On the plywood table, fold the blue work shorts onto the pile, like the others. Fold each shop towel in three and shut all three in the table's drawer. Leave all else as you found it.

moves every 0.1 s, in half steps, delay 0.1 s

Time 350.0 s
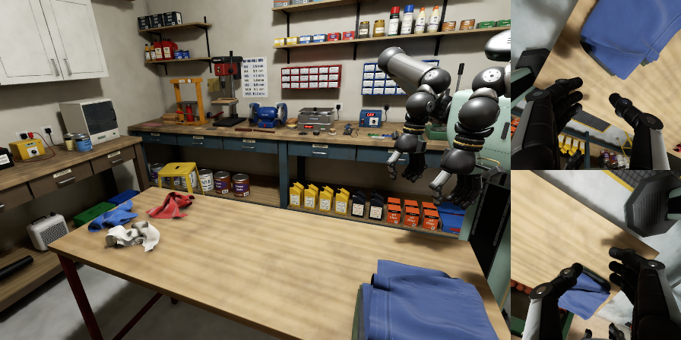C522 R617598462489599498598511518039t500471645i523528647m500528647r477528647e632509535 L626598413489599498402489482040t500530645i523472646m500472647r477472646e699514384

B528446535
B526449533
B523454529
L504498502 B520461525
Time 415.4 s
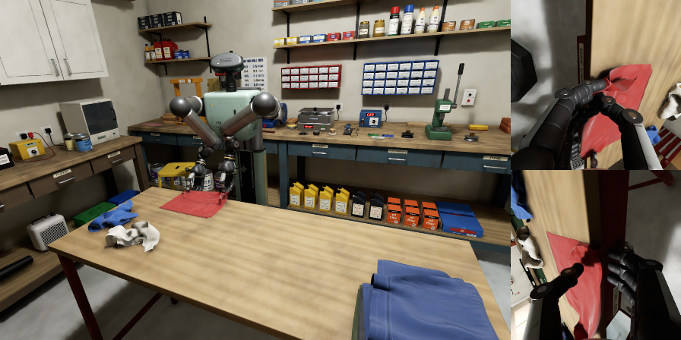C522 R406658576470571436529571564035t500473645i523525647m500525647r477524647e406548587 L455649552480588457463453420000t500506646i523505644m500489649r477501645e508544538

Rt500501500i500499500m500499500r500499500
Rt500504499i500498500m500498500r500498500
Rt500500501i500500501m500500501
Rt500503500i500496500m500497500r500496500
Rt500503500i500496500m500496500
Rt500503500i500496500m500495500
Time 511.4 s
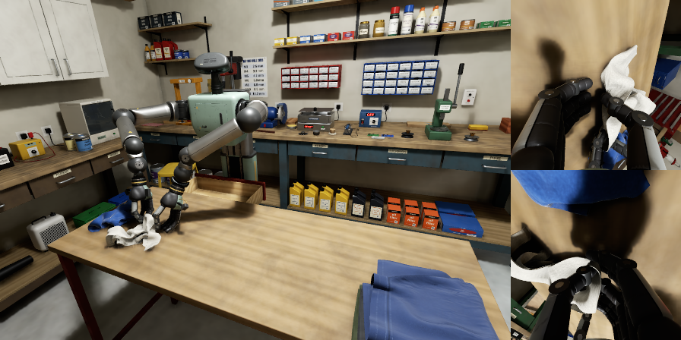C522 R371652499501595469543527586000t500495646i523495644m500510649r477495644e336558582 L400654483461583460442444441013t500516645i523486646m500486647r477486646e493554512

R517498534 L515498532
R515498534 L515498534
R515498534 L515500534e500496500
R515498532 L515498532
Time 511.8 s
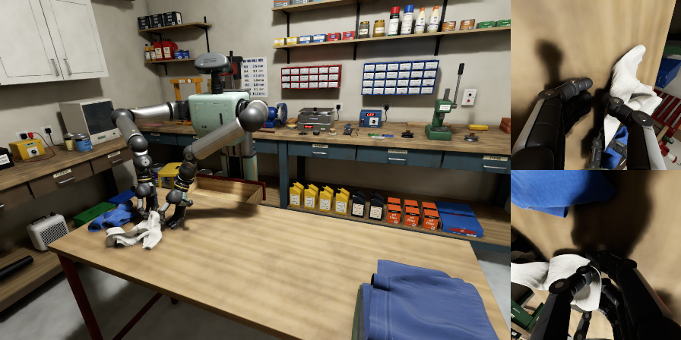C522 R375652506501595469543527586000t500495646i523495644m500510649r477495644e333558585 L403654490461583460442444441013t500516645i523486646m500486647r477486646e495554512

R515498532 L517498532
R512498530 L514498528
R512498524 L510500524
R508500518 L508500520
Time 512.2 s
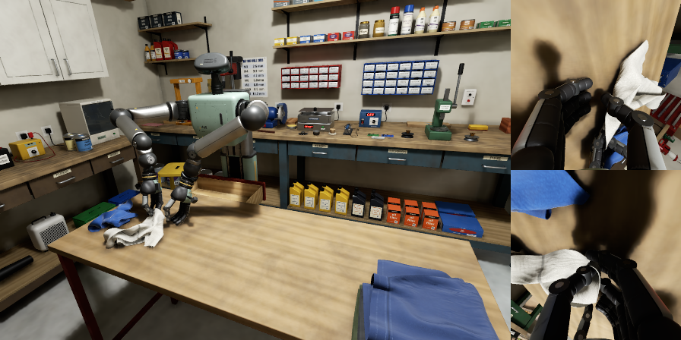C522 R377652513501595469543528586000t500495646i523495644m500510649r477495644e331558587 L406653496461583460442444441013t500516645i523486646m500486647r477486646e497553512

R506500514 L506498514
L504498508
hold
hold
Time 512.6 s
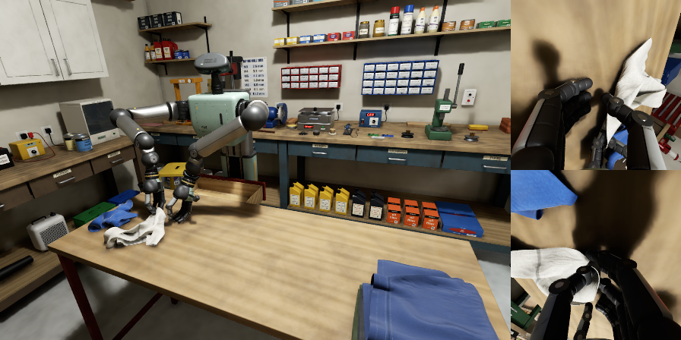C522 R379652515501595469543527586000t500495646i523495644m500510649r477495644e330558587 L408654499461583460442444441013t500516645i523486646m500486647r477486646e497553512

hold
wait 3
R502498508 L502494502500500498500t500504500i500496500m500496500r500496500
R504496514502500502500 L504488502502498496500t500507500i500492500m500493500r500492500
R506496522506500504500 L508482502506496496500t500508500i500492500m500492500r500492500
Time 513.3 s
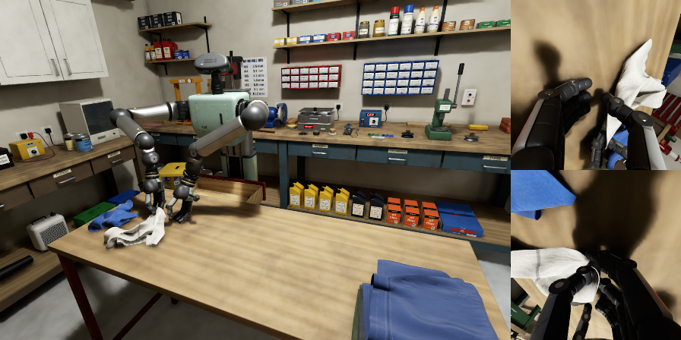C522 R379652516501595470543527586000t500495646i523495644m500510649r477495644e330558588 L408653499462583460442445441016t500518645i523484646m500484647r477484646e497552512

R508496528508500504500 L512478500508496494500
R509498532508500504500e510486492 L514472500508496492500
R509496536510500506500e514486488 L514468502510494490500
R511496538510500506500 L514468502510494490500
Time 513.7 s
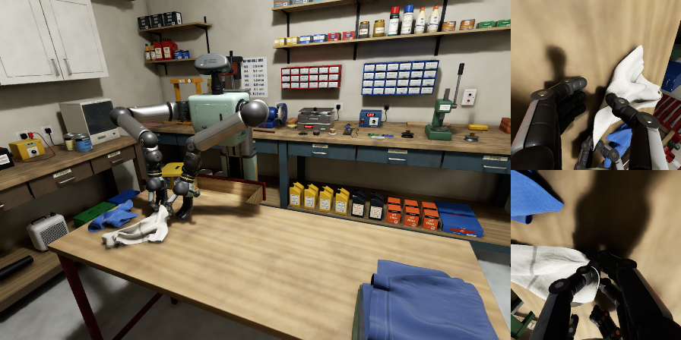C522 R380652522498597475542524588000t500495646i523495644m500510649r477495644e331556587 L410648499467587464441451436030t500524645i523478646m500477647r477478646e498549512

R511496538510500506500 L512470500510494490500t500502500i500497500m500498500r500497500
R511500538510500506500 L510474500512494490500t500506500i500494500m500494500r500494500
R513498536510500504500 L508474498512492490500t500507500i500492500m500493500r500492500
R515498538512500500500 L504476494512488490500
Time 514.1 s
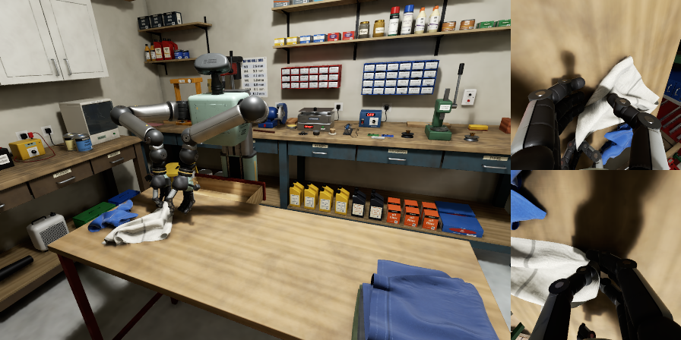C522 R382652530494598482541519589000t500495646i523495644m500510649r477495644e333555585 L413643498475592470441461429036t500527645i523474646m500474647r477474646e497544513

R513498538512500498500e506486496 L498478492514486490500i500497500
R513498538510500496500e506476498 L494482486516484488500
R513498536510500496500e502484500 L492482480516484488500
R513500538510500496500e498500502 L492482476516484490500
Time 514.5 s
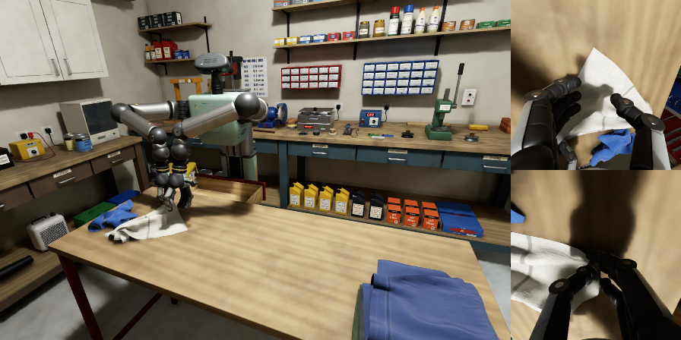C522 R385651538495599490541511590000t500495645i523495644m500510649r477495644e334552584 L413638496485597479447474419044t500532645i523470646m500470647r477469646e492540514

R515498536510500494500e496502504 L490482474516484492500
R515498534510500494500e496500504 L490484478514486492500
R510498528508500496500e502490500 L492486484512488492500
R508498522506500498500e508484496 L496490488508490494500
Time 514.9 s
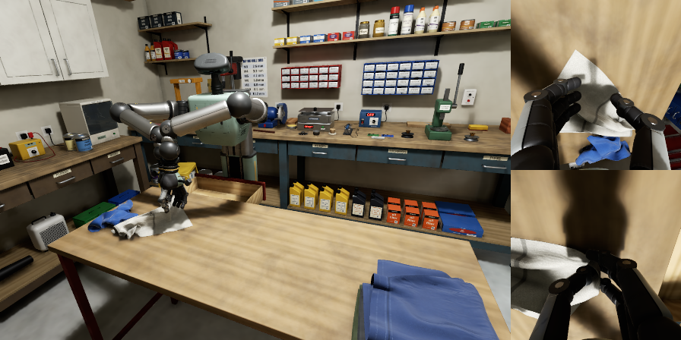C522 R388651545499600497542503591000t500495645i523495644m500510649r477495644e333551585 L410635490493599488455487412044t500532645i523470646m500470647r477469646e484540516

R508498516504500498500e506484498 L498494492506492496500
L500496496
hold
R500498502
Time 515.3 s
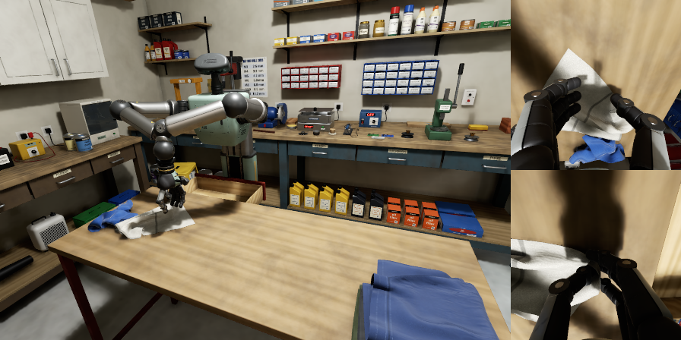C522 R389652548500600500542500591000t500495645i523495644m500510649r477495644e334548585 L410634489496600492459491409044t500532645i523470646m500470647r477469646e479540517

hold
hold
hold
L504500504500506500500t500499500i500501500m500501500r500501500
L506502504500512498500t500498500
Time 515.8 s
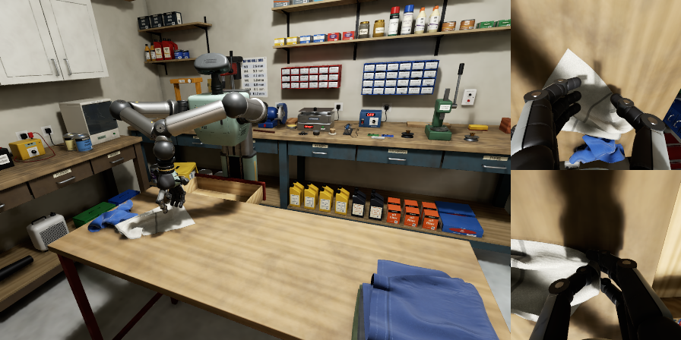C522 R389651548500600500542500591000t500495645i523495644m500510649r477495644e334548585 L410634489496600492458491409044t500532645i523470646m500470647r477469646e479540517

L508504506500518498500t500494499i500503500m500503499r500502500
L508506508500524498500t500500501i500499500m500501500r500499500
L510510508500532498500t500501500i500500501r500501500
L512510508500536498500
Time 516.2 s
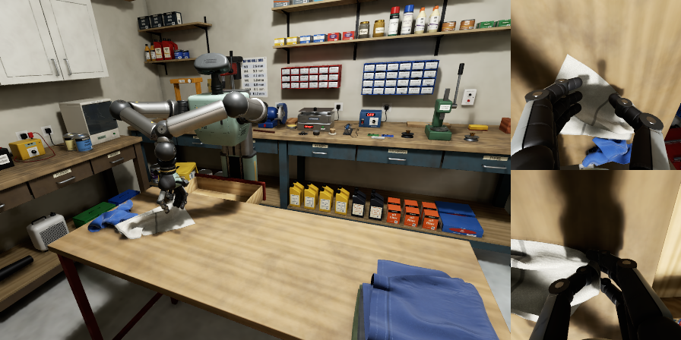C522 R389652548500600500542500591000t500495645i523495644m500510649r477495644e334548585 L411635490497600493445492417040t500529645i523471646m500472646r477470646e480540517

L514510508502536498500t500501500i500501500e504494500
L512510510502536498500e504496500
L512510510500536498500e502498500
L512512510500536498500e502500500
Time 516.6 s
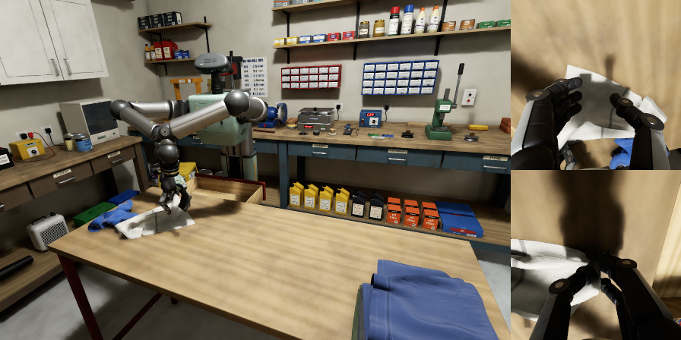C522 R389652548500600500542500591000t500495645i523495644m500510649r477495644e334548585 L414638491497600495424494435042t500531645i523471647m500471647r477471646e481539516

L512510510502536498500e500500500
L512510510502536498500e500500500
L512510508500536498500e500500500
L512512510500536498500e496496502
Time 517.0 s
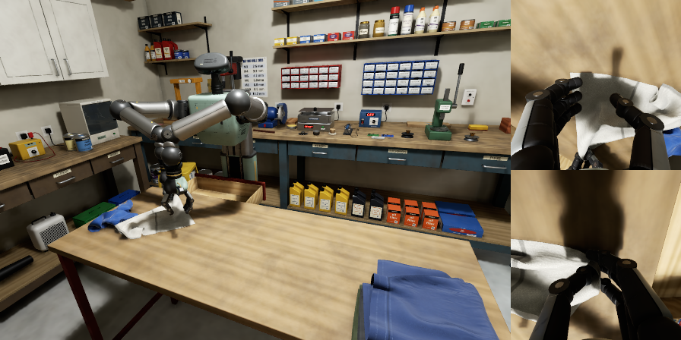C522 R389651548500600500542500591000t500495645i523495644m500510649r477495644e334548585 L416641493497600497409496458042t500531645i523471647m500471647r477471646e482538516

L512510510502536498500e496496502
L512510510502536498500
L512510510500536498500
L514512508500536498500
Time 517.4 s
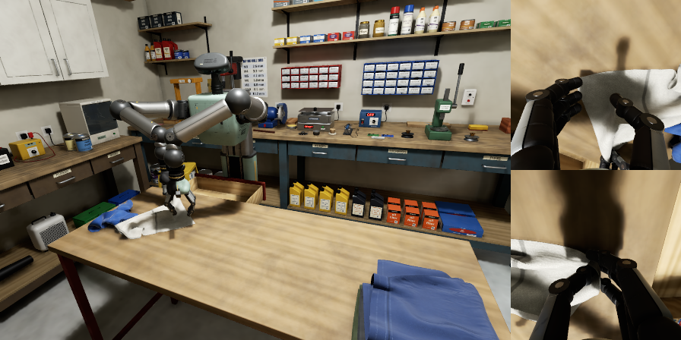C522 R389651548500600500542500591000t500495645i523495644m500510649r477495644e334548585 L418644495498600498401498484042t500531645i523471647m500471647r477471646e483537517

L512510508502536498500
L512510510502536498500
L510508510500532498500e500508498
L508508508500526498500e504518494
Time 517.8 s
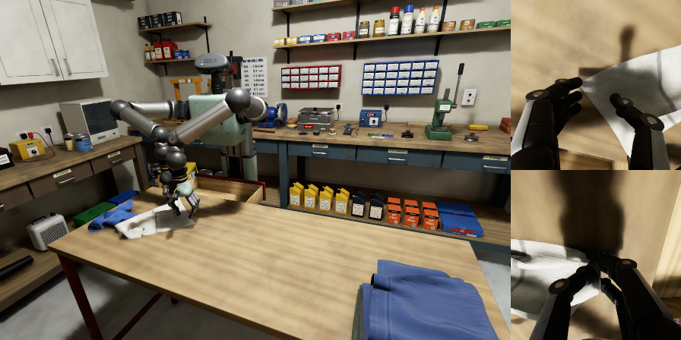C522 R389652548500600500542500591000t500495645i523495644m500510649r477495644e334548585 L421646496500600500401500511042t500531645i523471647m500471647r477471646e483536517

L508506506500520500500
L506504504500514500500
L504500504500508500500
hold
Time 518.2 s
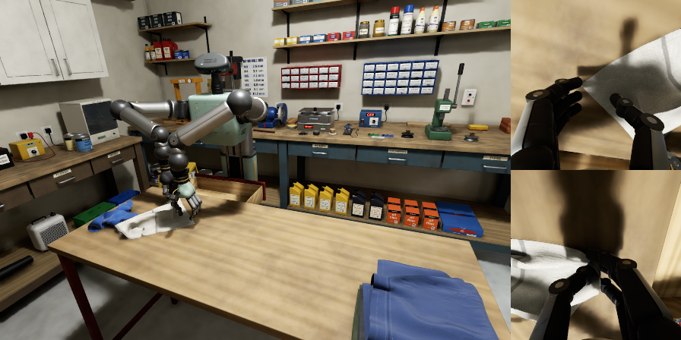C522 R389651548500600500542500591000t500495645i523495644m500510649r477495644e334548585 L422648497500600500403500524042t500531645i523471647m500471647r477471646e484538516

hold
hold
L500502500
L500506500
L498510502
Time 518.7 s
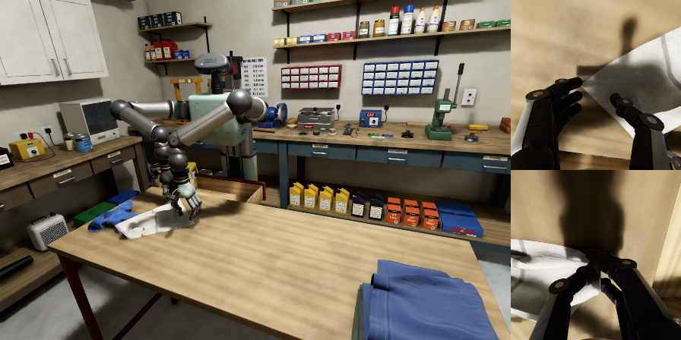C522 R389651548500600500542500591000t500495645i523495644m500510649r477495644e334548585 L422648497500600500403500525042t500531645i523471647m500471647r477471646e484538516

L498514502
L498518502
L498520502
L498518502
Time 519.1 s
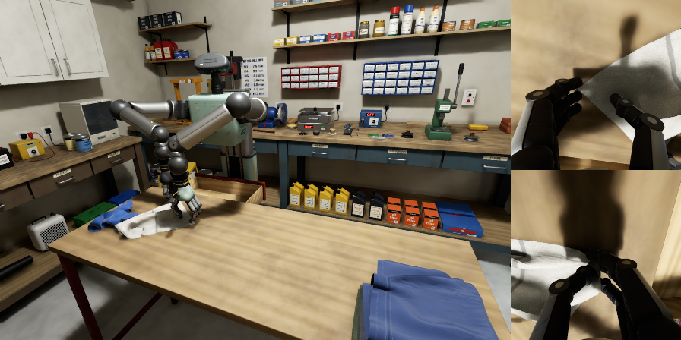C522 R389651548500600500542500591000t500495645i523495644m500510649r477495644e334548585 L422652497500600500403500525042t500531645i523471647m500471647r477471646e483540516

L498516502
L498512502
L498506502
L500502502
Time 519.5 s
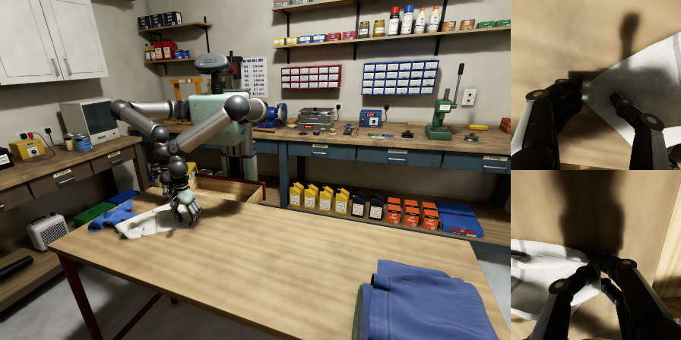C522 R389651548500600500542500591000t500495645i523495644m500510649r477495644e334548585 L421655497500600500403500525042t500531645i523471647m500471647r477471646e482543515

hold
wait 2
L500500502
L500502502500500498500
L500504502
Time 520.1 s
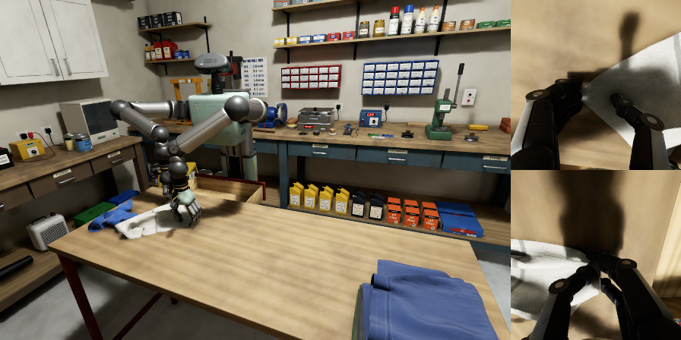C522 R389651548500600500542500591000t500495645i523495644m500510649r477495644e334548585 L421655497500600500403500525042t500531645i523471647m500471647r477471646e481543515

L500506502500500498500
L502506502500500498500
hold
L502504502
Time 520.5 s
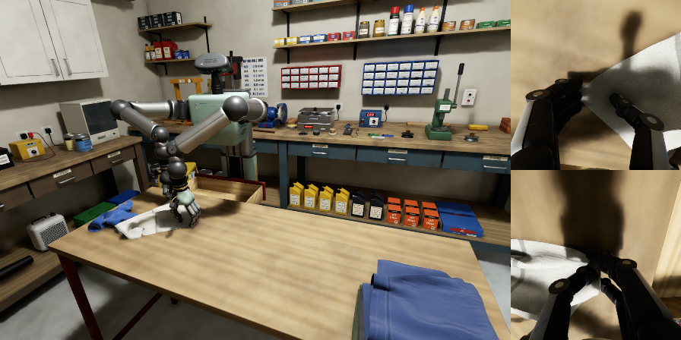C522 R389651548500600500542500591000t500495645i523495644m500510649r477495644e334548585 L421656497502600500403502525042t500530645i523471647m500471646r477471646e480543516

hold
Lr500499500
L502506502t500495500i500503500m500503500r500502500
Lt500490498i500505499m500505499r500505499
L504504502t500487497i500507499m500507499r500507499
Lt500488497i500507499m500507499r500507499
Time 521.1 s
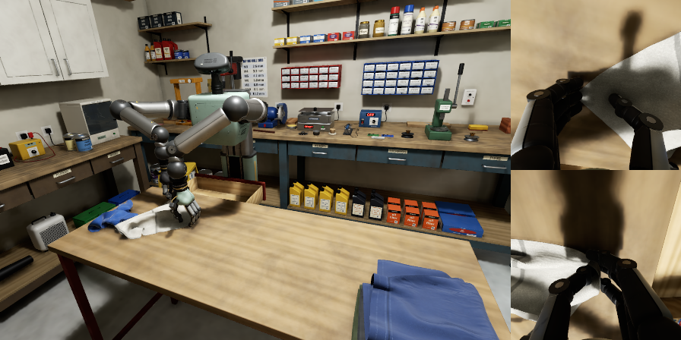C522 R389651548500600500542500591000t500495645i523495644m500510649r477495644e334548585 L420656497502600500403502525037t500527644i523474646m500472646r477472646e480543516

Lt500491498i500506499m500506499r500505499
L502504502t500494499i500505499m500506500r500505500
Lt500508503i500497501m500498502r500498501
Lt500508503i500497501m500499502r500499501
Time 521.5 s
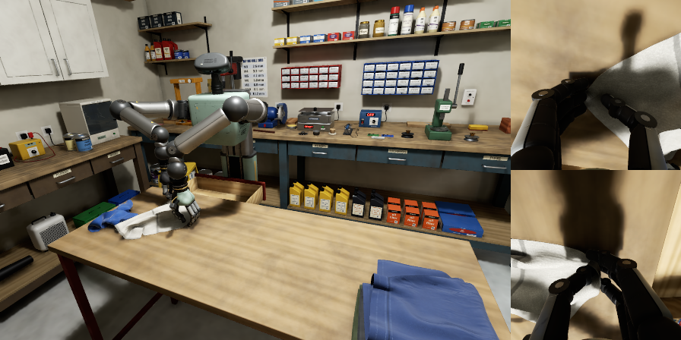C522 R389651548500600500542500591000t500495645i523495644m500510649r477495644e334548585 L421656497502600500403502525019t500516642i523481645m500479645r477479645e480544516

L500504502t500502502i500499501m500498501
Lt500496500i500503500m500501500r500502500
Lt500491498i500506499m500503500r500504499
Lt500490497i500506499m500504500r500505499
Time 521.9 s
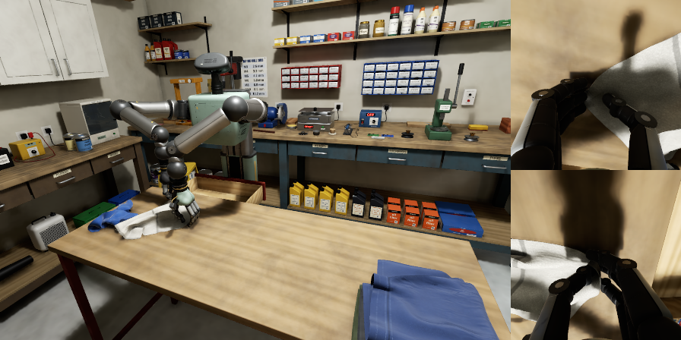C522 R389651548500600500542500591000t500495645i523495644m500510649r477495644e334548585 L421656497502600499403502525022t500518644i523479646m500479646r477479646e480544516

Lt500491497i500506499m500505500r500505499
Li500505499r500505499
Lt500495499m500504500
Li500503500m500503500r500504500
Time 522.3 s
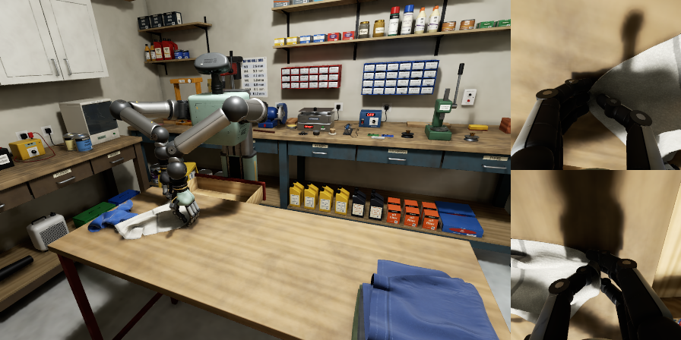C522 R389651548500600500542500591000t500495645i523495644m500510649r477495644e334548585 L421656496502600499403502525008t500509641i523486645m500484645r477484645e479544516

L502504504t500497500i500503500m500503500
Lt500497500i500503500m500503500r500503500
L502506504i500503499m500503500r500503499
Lt500497499i500503499m500503500r500503499
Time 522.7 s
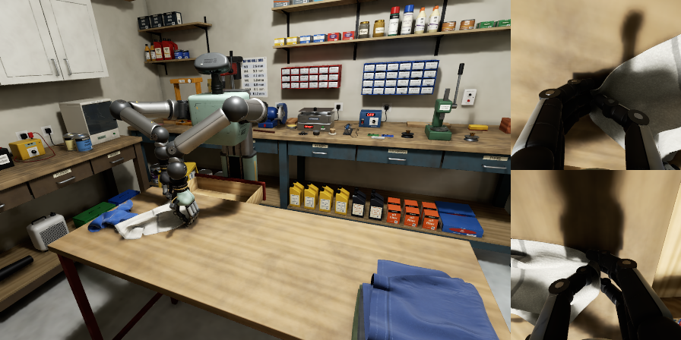C522 R389651548500600500542500591000t500495645i523495644m500510649r477495644e334548585 L421656497502600499403502525001t500506641i523489645m500487644r477487645e480544516

L500504504t500497499
Li500503500r500502500
Lm500503500r500502500
L502506502t500497499
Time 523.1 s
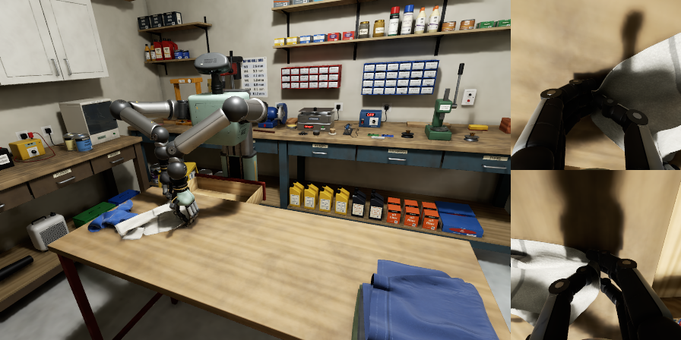C522 R389651548500600500542500591000t500495645i523495644m500510649r477495644e334548585 L421656497502600499403502525000t500505641i523491644m500488644r477489644e479544516

Lr500502500
Lt500496499m500504500
L502504502i500502500
Lr500502500
Lm500505500
Lt500495498i500502499
Lr500502499
Lm500505499
Li500501500
R500496500 L502502502500498500500
R500490496 L502494502
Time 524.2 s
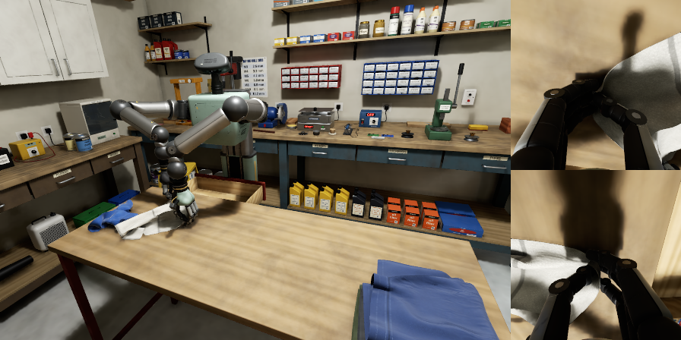C522 R389651548500600500542500591000t500495645i523495644m500510649r477495644e334548585 L421656497502600499403502525000t500505642i523495644m500488645r477493644e479544516

R500482492 L504480502500496502500t500494498
R500474488 L506464502500494504500m500506499
R500464484 L508452500500490504500r500501500
R498458478502498502500 L510450498502482502500t500495498i500501500m500507498
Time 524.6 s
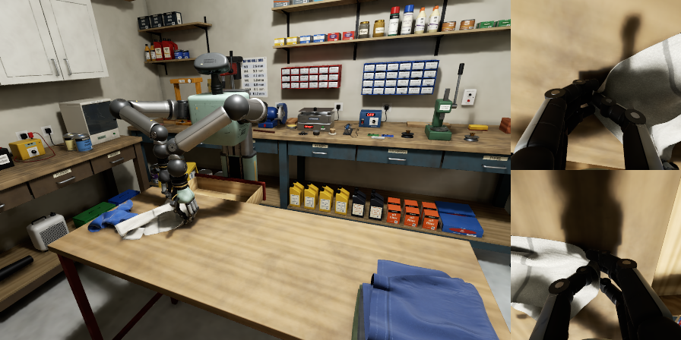C522 R388648546500600500542500591000t500495645i523495644m500510649r477495644e334546585 L421652497501600499402501522000t500503641i523495644m500488646r477493644e482541516

R494454474e516464496 L512450490500476500500i500502500r500502500
R494452470500500500500e520450500 L514452488500476500500
R492450470e518454502 L516452488500476500500t500496498m500507498
R492460476 L514460490500480500500t500505504i500497502m500503500r500497502
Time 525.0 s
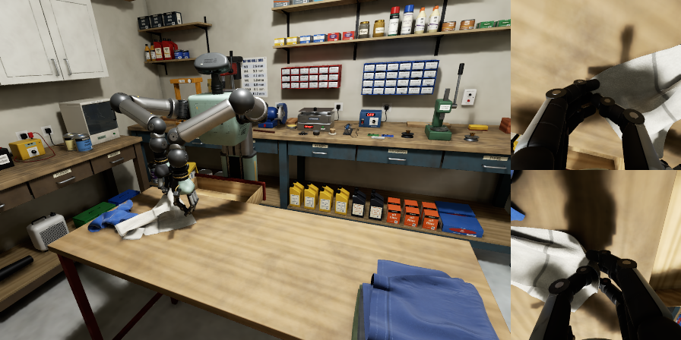C522 R387639540500600500541500591000t500495645i523495644m500510649r477495644e337538585 L423642495500600500400500507000t500501641i523497644m500489646r477495644e487536516

R496480488 L506478496500488500500t500504504i500499503m500505500r500500503
Lm500506500
Li500501501m500507500r500503501
R500498502 L500498502t500497499i500502499m500504498r500501499
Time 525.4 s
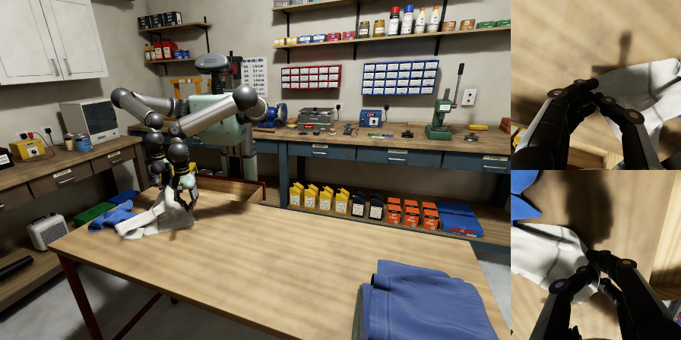C522 R386634536500600500541500591000t500495645i523495644m500510649r477495644e338534585 L425637493500600500400500497000t500505644i523495647m500490648r477494647e489534516

Lt500498499r500501499
Lm500503498
Lt500498499i500501500m500505498
Lt500498499
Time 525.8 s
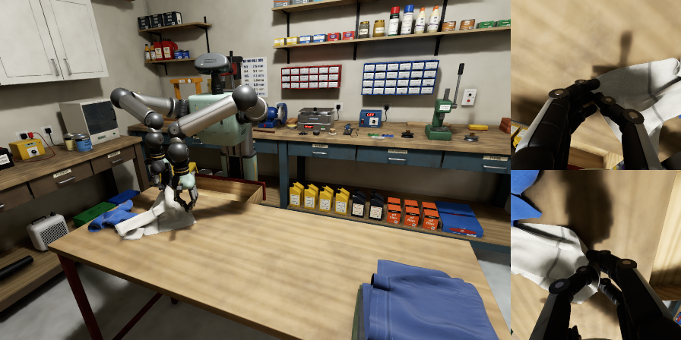C522 R386634536500600500541500591000t500495645i523495644m500510649r477495644e338534585 L425637493500600500400500497000t500505644i523497646m500490648r477496646e489534516

L500500502500498500500t500502500i500497501m500501499r500497501
L500500504500496500500t500515502i500485502m500490500r500485502
L498502506500492500500t500522501i500473501m500479499r500476501
L498502508500490500500t500528500i500478499m500482499r500475499
L498504508500488500500i500483499m500483499r500482499
